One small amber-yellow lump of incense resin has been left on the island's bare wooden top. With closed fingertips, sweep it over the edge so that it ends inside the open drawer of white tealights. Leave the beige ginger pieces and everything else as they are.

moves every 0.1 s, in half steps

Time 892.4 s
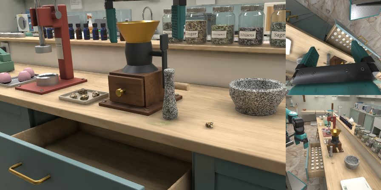C516 R503511373500600500401500485094e425450376

R500500500500500500460
R505506506499500498460
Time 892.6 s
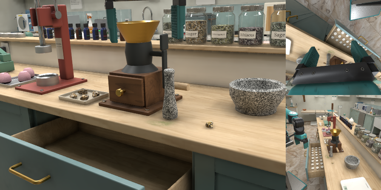C516 R503511373500600500401500485093e425450376

R514516518501500497460
R526532534501502493460
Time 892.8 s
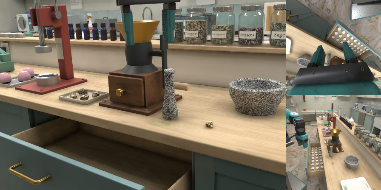C516 R504512374501600500401501485052e426450376

R540546547502502490460
R550558562503502487468
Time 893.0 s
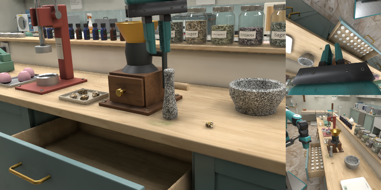C516 R509518381505600501401505486002e429452378

R559568571503504485500
R562572576503504483500
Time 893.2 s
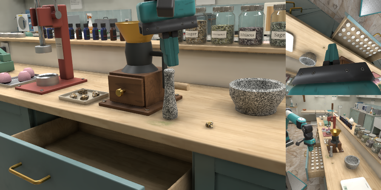C516 R516526388511599502401511487000e433455381

R562572576502504481500
R562570576502502481500
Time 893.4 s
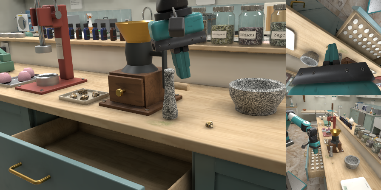C516 R520532394515599502402516488000e438460385

R562572576503504483500
R563574575503504483500
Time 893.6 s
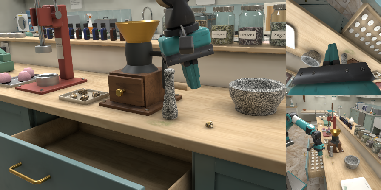C516 R528541404522597502403523490000e443466389

R563572575502504481500
R564574577502502481500
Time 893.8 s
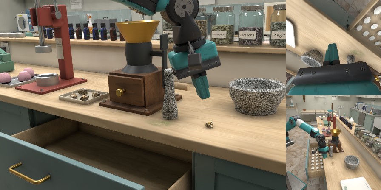C516 R535549412529596502405529491000e448473394

R561570574503502483500
R560568573503504483500
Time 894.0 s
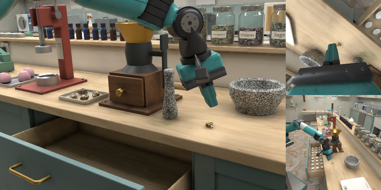C516 R542556420534594503406534492000e452481398

R554562567501504484500
R543550552500502487500
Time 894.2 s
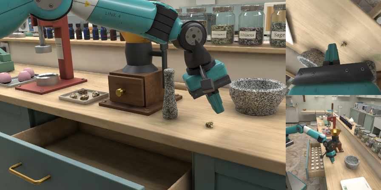C516 R546561425538593502408538493000e456491403

R531536538502502490500
R519518519
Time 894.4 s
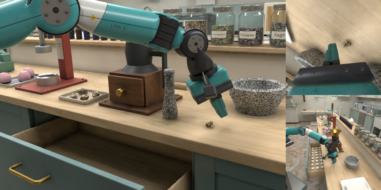C516 R550566430541591503409541494000e457498406

R509508509501500497500
hold
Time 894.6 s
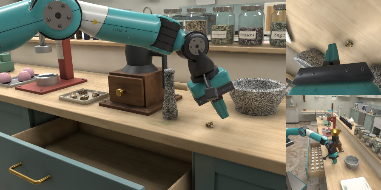C516 R550566431542591503409542494000e458500406

R500498500
hold
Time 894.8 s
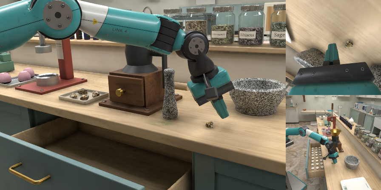C516 R550566431542591503409542494000e458500406

hold
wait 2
R499504498
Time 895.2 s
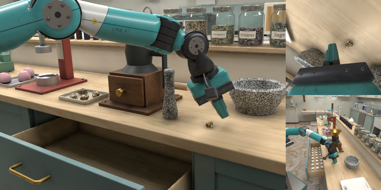C516 R550566431542591503409542494000e458500406

R499510498
R499512498
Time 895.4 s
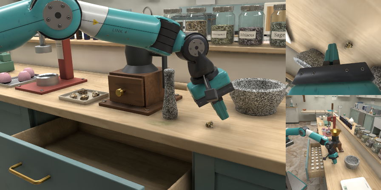C516 R550567430542591503409542494000e458500406

R500512500
R500510500
